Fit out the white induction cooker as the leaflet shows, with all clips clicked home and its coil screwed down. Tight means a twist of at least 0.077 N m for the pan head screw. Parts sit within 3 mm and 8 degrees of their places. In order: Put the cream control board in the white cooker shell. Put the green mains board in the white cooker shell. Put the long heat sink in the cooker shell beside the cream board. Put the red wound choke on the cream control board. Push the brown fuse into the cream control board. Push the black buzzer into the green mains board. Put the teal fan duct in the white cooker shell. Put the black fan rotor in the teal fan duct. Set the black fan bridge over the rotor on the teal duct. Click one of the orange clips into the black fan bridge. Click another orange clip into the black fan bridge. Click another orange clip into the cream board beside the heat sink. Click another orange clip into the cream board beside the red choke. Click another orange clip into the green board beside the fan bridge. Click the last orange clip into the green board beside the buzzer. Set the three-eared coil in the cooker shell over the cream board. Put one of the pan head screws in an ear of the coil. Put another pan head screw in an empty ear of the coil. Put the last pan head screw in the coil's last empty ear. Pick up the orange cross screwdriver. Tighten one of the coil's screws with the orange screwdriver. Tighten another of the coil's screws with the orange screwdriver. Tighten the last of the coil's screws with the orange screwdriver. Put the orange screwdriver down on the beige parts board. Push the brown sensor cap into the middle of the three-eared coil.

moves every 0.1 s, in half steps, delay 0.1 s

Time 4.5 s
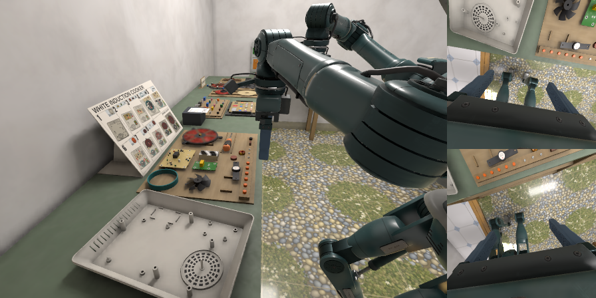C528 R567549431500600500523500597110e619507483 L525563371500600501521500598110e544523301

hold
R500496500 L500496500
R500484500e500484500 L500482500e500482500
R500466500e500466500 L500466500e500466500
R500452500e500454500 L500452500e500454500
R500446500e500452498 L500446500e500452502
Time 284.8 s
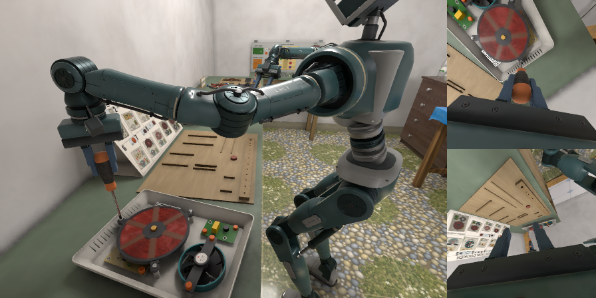C528 R544566523459570441582500443047e640531565 L431573360499600500404499473029e504537359

L498506500500620500500
L498504500500620500500
L498504500500620500500
L498504502500620500500
L500504502500618500500
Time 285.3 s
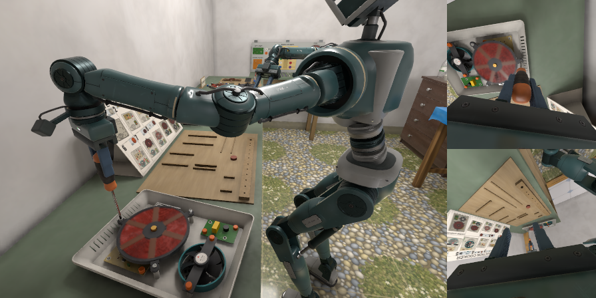C528 R544566523459570441582500443047e640531565 L431573360499600500431499572029e504537360

L500504502500614500500
L500504500500572500500
L500504500500530500500
hold
hold
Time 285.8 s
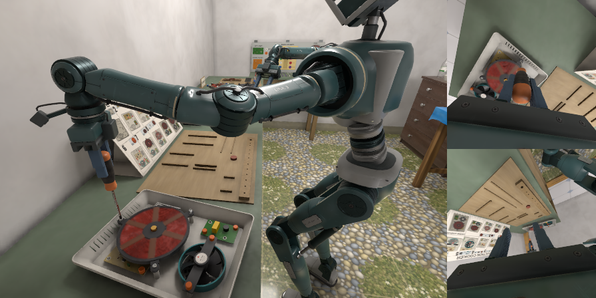C528 R544566523459570441582500443047e640531565 L431573361499600500488500599029e504537360

L498496500
L498488500
L500488500
L502494500500492500500
L500498498500452500500
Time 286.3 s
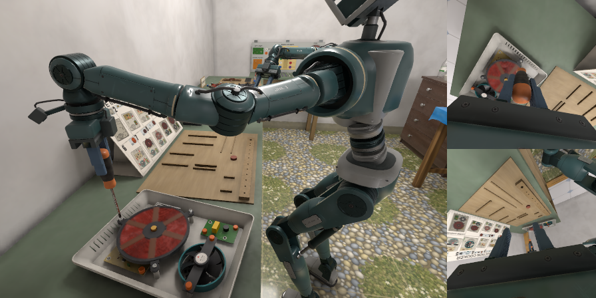C528 R544566523459570441582500443047e640531565 L431572361499600500487500599029e503536360

L500500498500408500500
L500500500500388500500
L500500498500384500500
L500500498500382500500
L502500498500382498500
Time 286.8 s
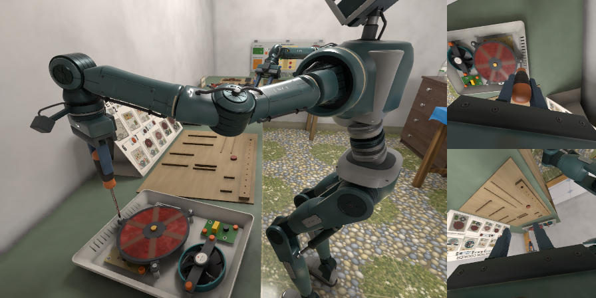C528 R544566523459570441582500443047e640531565 L431572360499600500416499555029e504537360

L502500498500382500500
L502500500500384500500
L502500500500382500500
L502498500500380500500
L502498500500380500500
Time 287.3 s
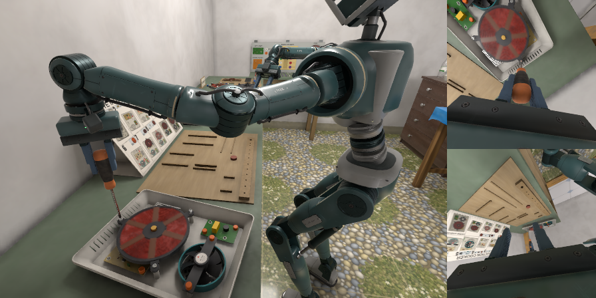C528 R544566523459570441582500443047e640531565 L431572360499600500412499453029e504537360

L502500500500382500500
L502500500500384500500
L502500502500382500500
L502500502500382500500
L500500502500380500500
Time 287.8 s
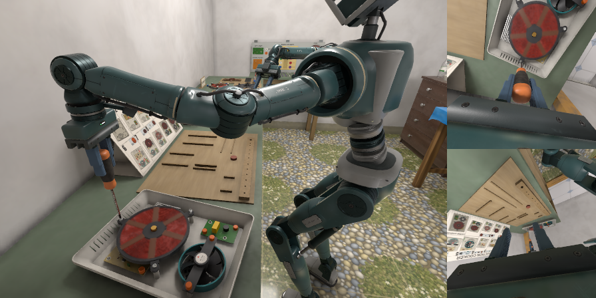C528 R544566523459570441582500443047e640531565 L432572360499600500499500400029e504537360

L500498502500382498500
L500500502500382498500
L500500502500380500500
L500500502500380500500
L498500502500382500500
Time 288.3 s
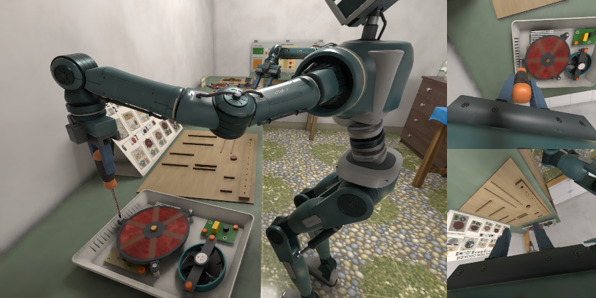C528 R544566523459570441582500443047e640531565 L432572361499600500588501453029e504538360

L498500502500390498500
L500500502500430498500
L500500500500474500500
L500508498
L500516500
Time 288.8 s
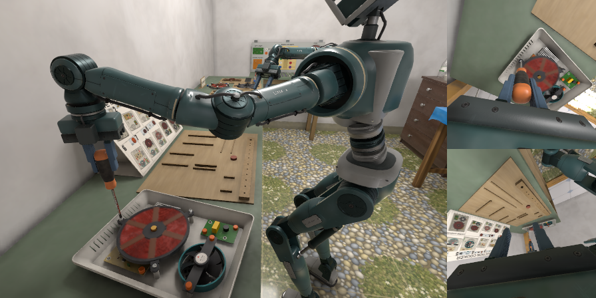C528 R544566523459570441582500443047e640531565 L431572361499600500599501514029e503539361

hold
L502508500
hold
hold
L500508498500546498500
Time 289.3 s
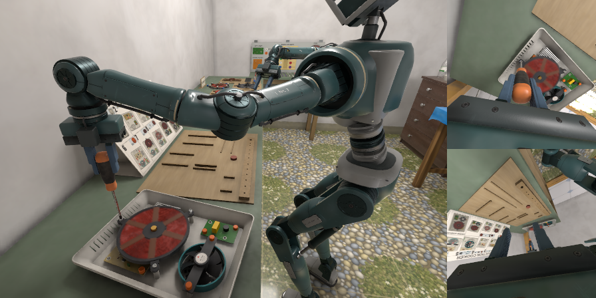C528 R544566523459570441582500443047e640531565 L431573361498600500599502514029e504539359

L500508498500594498500
L500508498498614500500
L502506498498616500500
L500506498500618500500
L500506498500618498500
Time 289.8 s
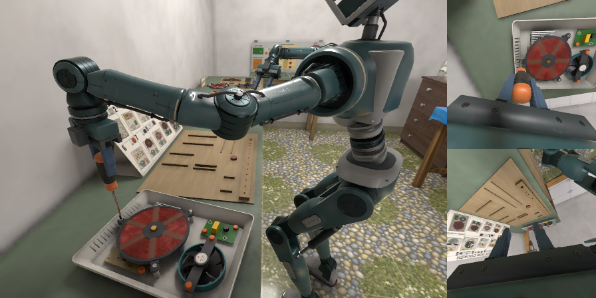C528 R544566523459570441582500443047e640531565 L432573361499600500576501435029e504538359

L500506498498616500500
L500506498498616500500
L498506496500618500500
L498506496500618500500
L498506498498616500500
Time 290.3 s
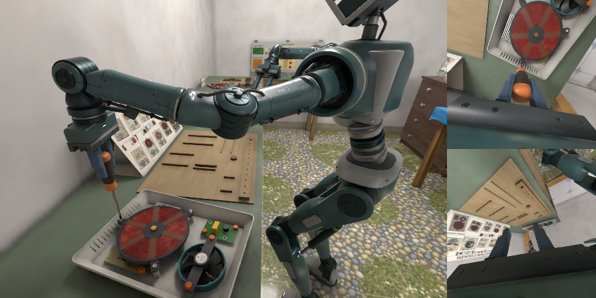C528 R544566523459570441582500443047e640531565 L432573360499600500482500402029e504538359

L498506498498618500500
L496506498498618500500
L496506498500616500500
L496506500500616500500
L496506500498618500500
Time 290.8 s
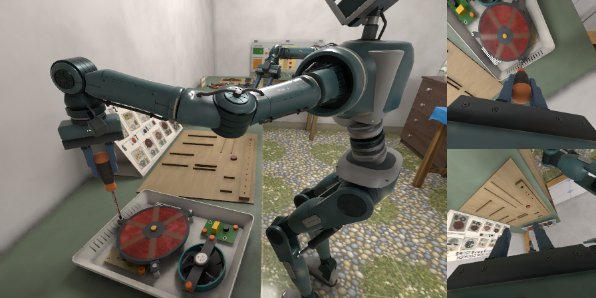C528 R544566523459570441582500443047e640531565 L431573360499600500406499466029e504537360

L498504500498618500500
L498504500500610500500
L498504500500570500500
hold
hold
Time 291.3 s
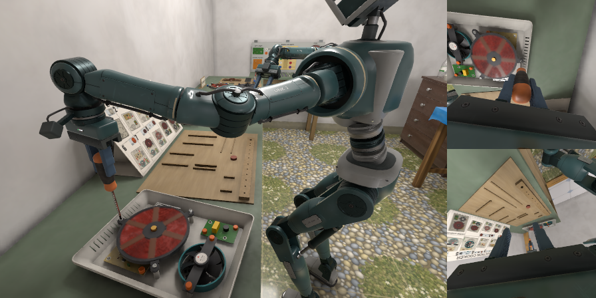C528 R544566523459570441582500443047e640531565 L431573360499600500412499547029e504537360

hold
L498504500500526500500
L498504500500550500500
L498504500500560500500
L498504500500560500500
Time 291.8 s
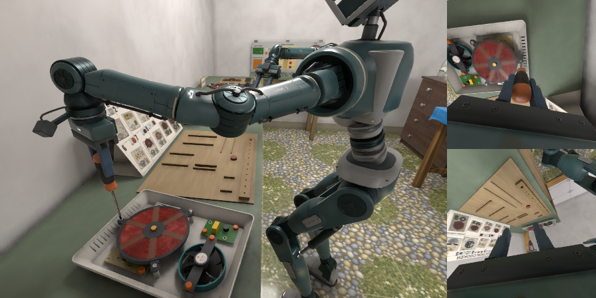C528 R544566523459570441582500443047e640531565 L431573360499600500424499566029e504537360

L498504500500562500500
L500504502500558500500
L500504502500538500500
hold
hold
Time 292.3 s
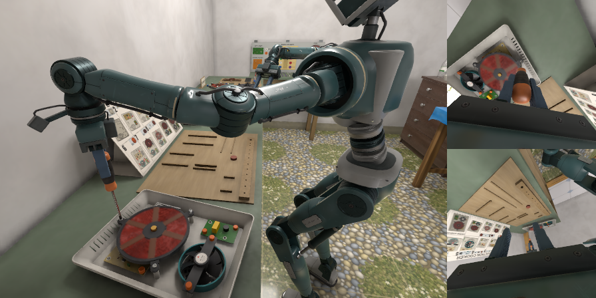C528 R544566523459570441582500443047e640531565 L431573361499600500457499590029e504537360

hold
L498504500500492500500
L498504500500482500500
L498504500500486500500
L500504500500494500500
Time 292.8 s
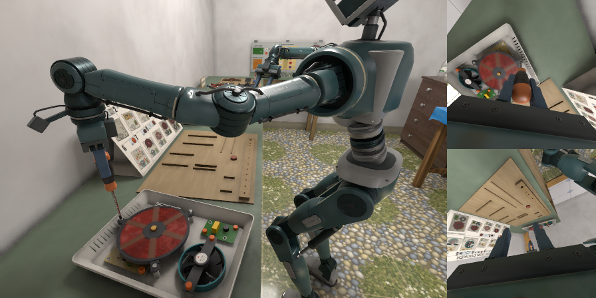C528 R544566523459570441582500443047e640531565 L431573361499600500450499587029e504537360

hold
hold
L498488500
L500474500
L510468501500498500500
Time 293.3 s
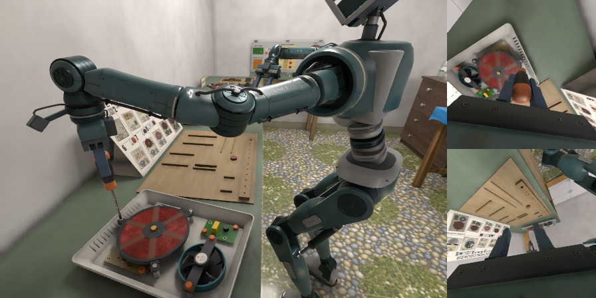C528 R544566522459570441582500443047e640531565 L431572361499600500449499586029e504537360

L526472504500496500500
L551484505500490500500
L573494509500486500500
L590498514500484500500e587446418
L598498517502484500500
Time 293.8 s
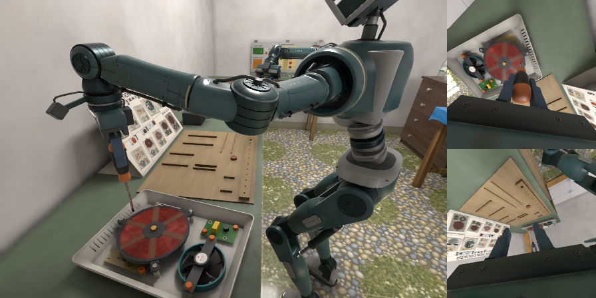C528 R544566522459570441582500443047e640531565 L443567362498600499443500582029e512531349

L600500517502482498500
L600500515502480498500
L596500515502482500500
L588500514502484500500
L569500510500488498500
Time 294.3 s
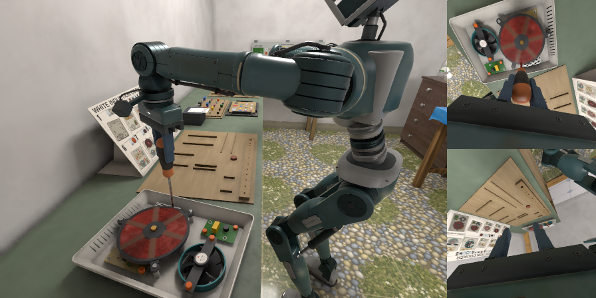C528 R544566523459570441582500443047e640531565 L468568367498600500430499572029e534519335

L547500506500484498500
L524500504502450500500e520496494
L508498501502412500500e510496497
L500500500500394500500
L498500500500390500500
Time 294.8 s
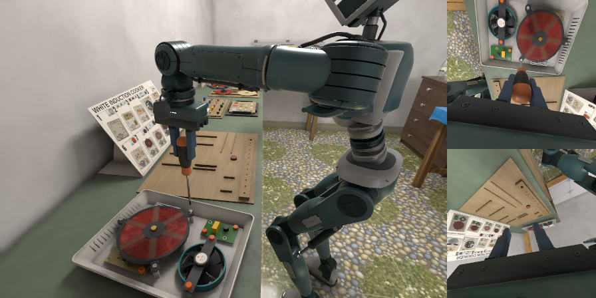C528 R544566522459570441582500443047e640531565 L477568368499600500405499533029e543515333

L500500500500390500500
L500498500500390500500
L500500500500390500500e500488504
L500500500500388500500
L500500500500388502500
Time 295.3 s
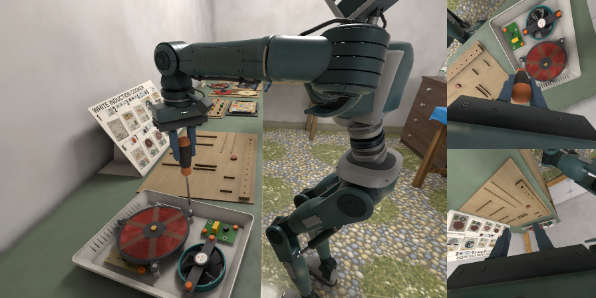C528 R544566523459570441582500443047e640531565 L477568368499600500422499438029e543511334

L500500500500390502500
L500500500502390500500e503484506
L500500500502390500500
L500500500500390500500
L502498500500390500500e501480508
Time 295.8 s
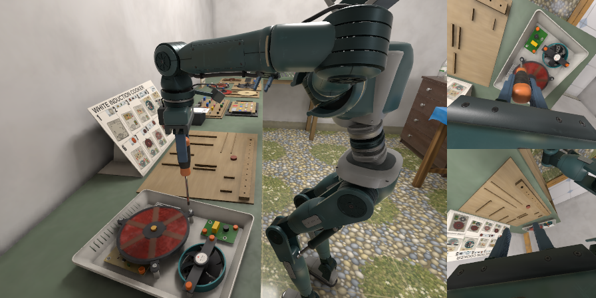C528 R544566522459570441582500443047e640531565 L477568368499600500511500401029e544506335

L500498500500388500500
L500500500500388500500
L500502500500390498500
L500500500502390500500
L500498500502390500500e501476512
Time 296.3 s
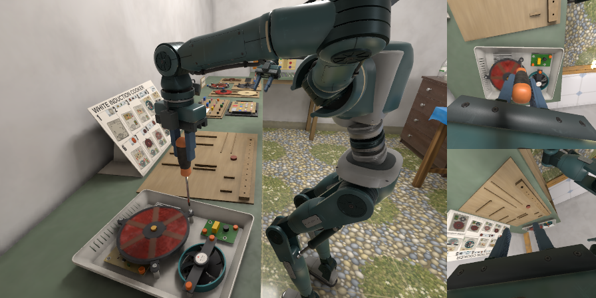C528 R544566523459570441582500443047e640531565 L477568368499600500590500456029e544500338

L502500500500390500500
L500500500500390500500
L500500500500396500500
L500498500500434500500
L500500500500474500500
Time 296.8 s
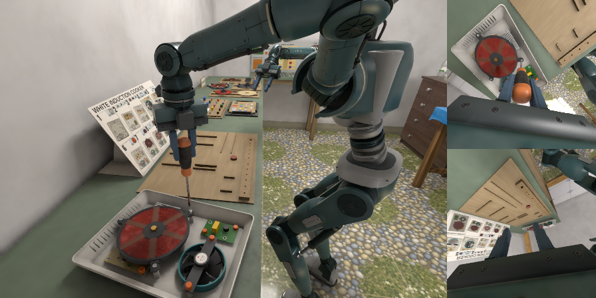C528 R544566523459570441582500443047e640531565 L477568368499600500588501548029e544492343

hold
hold
L500510500
L500518502500502498500
L500520502
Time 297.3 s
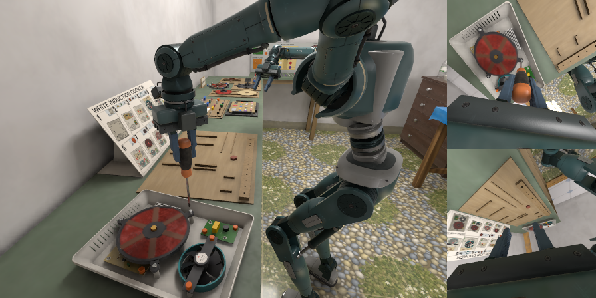C528 R544566523459570441582500443047e640531565 L477569368499600500585501552029e544491344

L500516500
L500514500e497510494
L500512500
hold
hold
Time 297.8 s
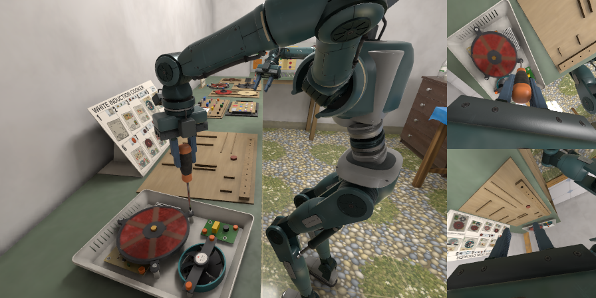C528 R544566523459570441582500443047e640531565 L477572368499600500586500552029e542493343

L502506500500546500500
L502506500500592500500
L502506500500614500500
L502506498500618500500e502534480
L502506498500618500500
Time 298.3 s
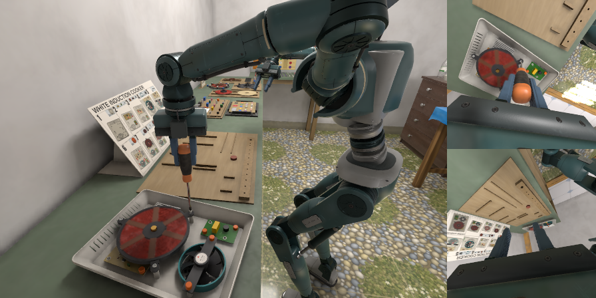C528 R544566523459570441582500443047e640531565 L477572368499600500600501491029e543496341

L502506498500616500500
L502504498500616500500
L500504498500618500500e501530486
L500504496500618500500
L500504496500618500500
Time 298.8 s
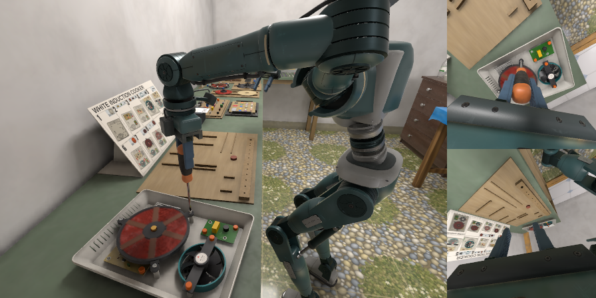C528 R544566523459570441582500443047e640531565 L477573368499600500542500409029e544503337

L500504496500618500500
L498504498498616500500
L498504498498616500500e497524492
L498504498500616500500
L498502496500616500500
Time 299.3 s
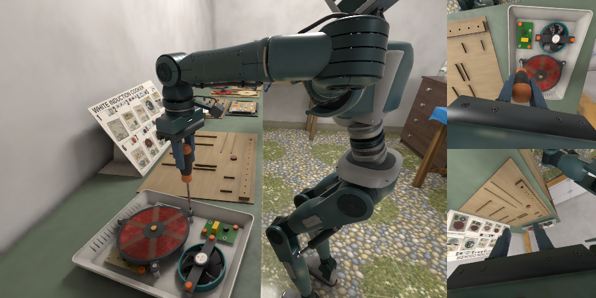C528 R544566523459570441582500443047e640531565 L477573367500600500442500419029e543509334

L498502498500616502500
L498502498498618502500
L496502500498616502500e494520497
L496502500498616500500
L496502500500616500500
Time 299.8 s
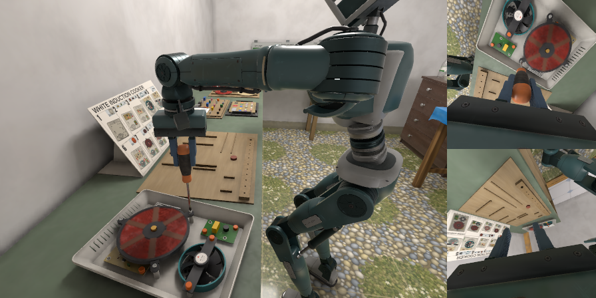C528 R544566523459570441582500443047e640531565 L477573367500600500401500510029e543513333

L498502500500614502500
L498502500500616502500e500516496
L498502502500616502500
L498502502500614500500
L498500502500614502500
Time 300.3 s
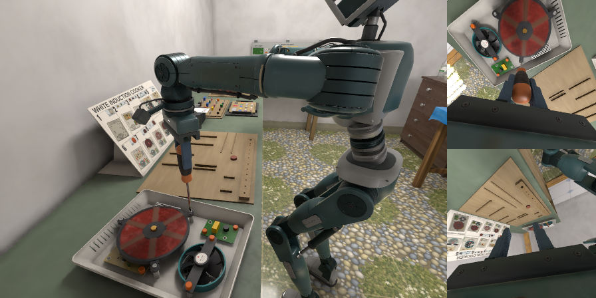C528 R544566523459570441582500443047e640531565 L477573368500600500459500591029e542517332

L500500502500608502500e500512498
L500500500500570502500
L498500500
hold
hold
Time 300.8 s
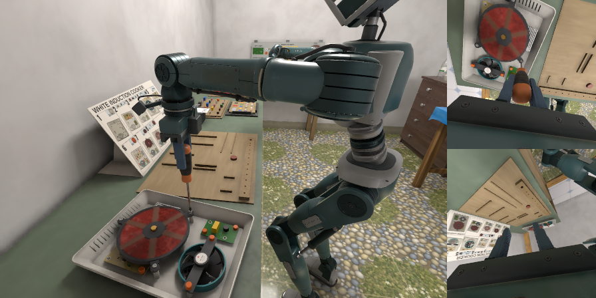C528 R544566523459570441582500443047e640531565 L477573368500600500521500598029e542519332

L498494500
L500488500
L500490500
L500496500500492500500
L500500500500452500500
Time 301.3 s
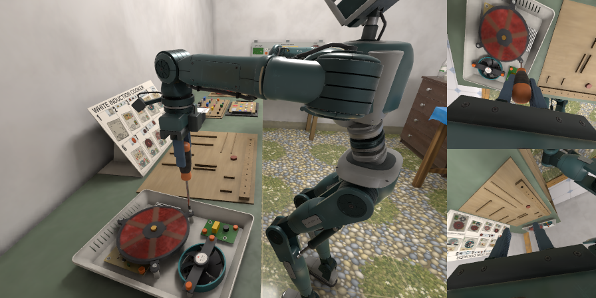C528 R544566523459570441582500443047e640531565 L476571368499600500520500598029e542519332

L500500498500410500500
L500500498500388500500e500492502
L500500498502384500500
L500500498502382500500
L502498498500382500500
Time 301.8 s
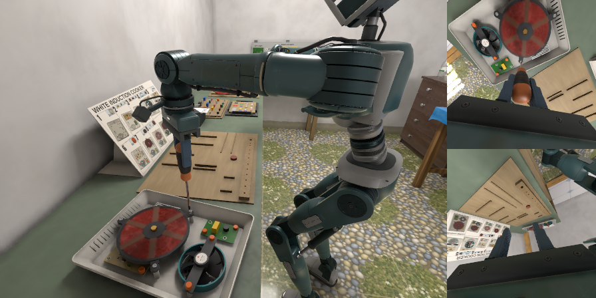C528 R544566523459570441582500443047e640531565 L476572368499600500439499579029e542517333

L502498498500384500500e502490502
L502500498500382500500
L502500498500382500500
L502500500500382500500
L502500500500382500500e502486504
